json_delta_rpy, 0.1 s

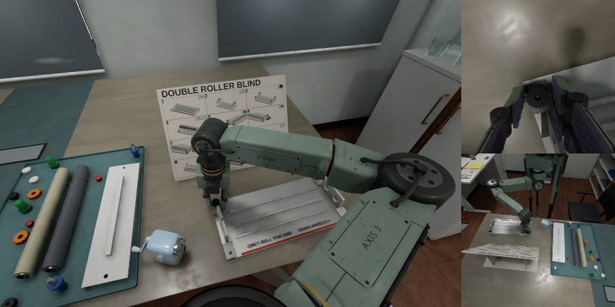R 605 58 784, 0 0 -100, 5 -100 0, 30. Base. Head 2 45. Camera 238 3 1347, 71 2 -70, 3 -100 0

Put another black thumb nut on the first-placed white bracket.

{"arm": {"position": {"x": 1.0, "y": 4.2, "z": 10.7}, "rotation": {"roll": 0.0, "pitch": 0.0, "yaw": 0.7}, "grip": 0.33}}
